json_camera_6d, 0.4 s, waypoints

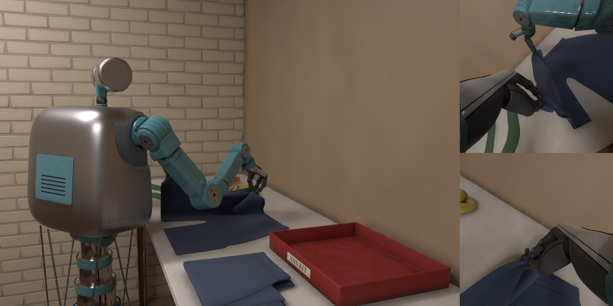R 116 163 1714, -9 92 37, 95 -4 32, 0, tips 15 29 124, 21 44 123, 4 44 124. L -263 89 1658, -1 99 13, -95 3 -32, 0, tips 18 -45 123, 22 -59 124, 3 -44 124. Base. Camera 520, 1 -99 -14
{"right": {"position": [0.116, 0.163, 1.714], "rotation": [-0.309, -0.384, 0.870, 0.947, -0.035, 0.320], "gripper": 0.000, "thumb": [0.015, 0.029, 0.124], "index": [0.021, 0.044, 0.123], "middle": [0.004, 0.044, 0.124]}, "left": {"position": [-0.263, 0.089, 1.658], "rotation": [0.319, 0.130, -0.939, -0.948, 0.031, -0.318], "gripper": 0.000, "thumb": [0.018, -0.045, 0.123], "index": [0.022, -0.059, 0.124], "middle": [0.003, -0.044, 0.124]}, "base": [0.000, 0.000, 0.000]}

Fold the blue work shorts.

{"right": {"position": [0.117, 0.163, 1.714], "rotation": [-0.309, -0.385, 0.870, 0.947, -0.035, 0.320], "gripper": 0.000, "thumb": [0.019, 0.061, 0.112], "index": [0.018, 0.028, 0.115], "middle": [0.005, 0.037, 0.120]}, "left": {"position": [-0.263, 0.089, 1.657], "rotation": [0.319, 0.132, -0.939, -0.948, 0.031, -0.318], "gripper": 0.000, "thumb": [0.018, -0.067, 0.111], "index": [0.020, -0.043, 0.117], "middle": [0.005, -0.038, 0.120]}, "base": [-0.070, -0.077, 0.002]}
